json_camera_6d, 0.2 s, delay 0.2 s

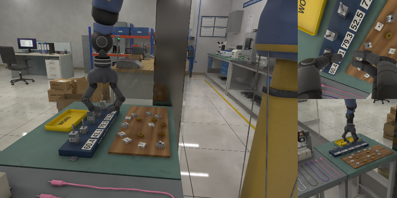R -177 47 728, -4 95 31, 95 -6 30, 24, tips 0 -24 158, 15 22 161, -15 22 160. Base. Camera 373, 3 -95 -31
{"arm": {"position": [-0.177, 0.047, 0.728], "rotation": [-0.307, -0.305, 0.902, 0.951, -0.057, 0.304], "gripper": 0.024, "thumb": [0.000, -0.024, 0.158], "index": [0.015, 0.022, 0.161], "middle": [-0.015, 0.022, 0.160]}, "base": [0.000, 0.000, 0.000]}

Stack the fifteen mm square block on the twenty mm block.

{"arm": {"position": [-0.107, 0.072, 0.779], "rotation": [-0.599, -0.265, 0.755, 0.800, -0.156, 0.580], "gripper": 0.024, "thumb": [0.000, -0.024, 0.158], "index": [0.015, 0.022, 0.160], "middle": [-0.015, 0.022, 0.160]}, "base": [0.000, 0.000, 0.000]}
